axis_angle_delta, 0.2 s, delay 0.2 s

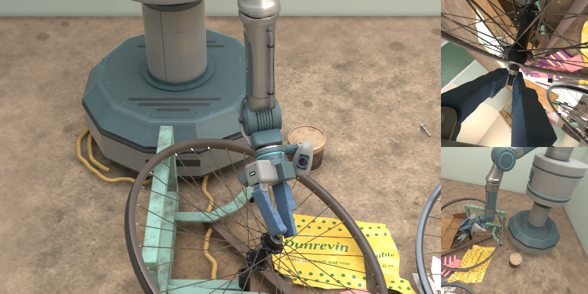R 601 269 234, 81 21 -54, -49 76 -43, 13. Camera 1488 171 1285, -73 -3 -68, -2 100 -2

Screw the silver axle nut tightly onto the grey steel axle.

position: -0.1 0.1 -0.1; rotation: -0.26 0.05 -0.96 0.2; gripper: 2.4
